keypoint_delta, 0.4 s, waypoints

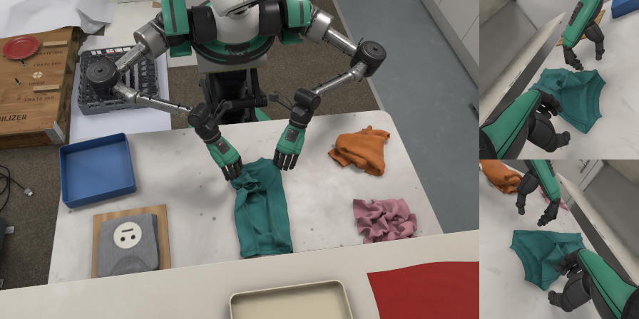R -15 1029 618, 0 100 0, 74 0 -67, 40, tips 15 19 124, 21 74 125, 4 75 125, -13 75 122, -27 77 109. L 158 1019 650, 0 100 1, 44 -1 90, 40, tips 15 -19 124, 21 -74 126, 4 -74 126, -13 -75 122, -28 -76 110. Base. Camera 1093, 1 85 53, 100 -2 0

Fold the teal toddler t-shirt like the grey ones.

R515526506497500503500500493t500500500i500500500m500500500r500500500l500500500 L473537517502499495501499506t500500501i500500500m500500500r500500500l500500500 B500500500
